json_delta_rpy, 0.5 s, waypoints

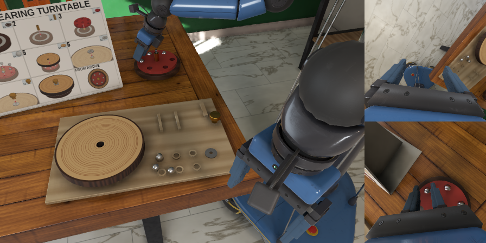R 412 -547 62, 26 -41 -88, -84 -54 0, 29. L 553 158 211, 10 -9 -99, 9 -99 10, 94. Base. Camera 760 265 584, -38 -60 -70, -84 55 -1

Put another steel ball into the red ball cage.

{"right": {"position": {"x": 79.3, "y": 174.1, "z": 11.7}, "rotation": {"roll": 1.2, "pitch": 0.8, "yaw": 23.2}, "grip": 0.31}, "left": {"position": {"x": -0.1, "y": 0.1, "z": 0.0}}}
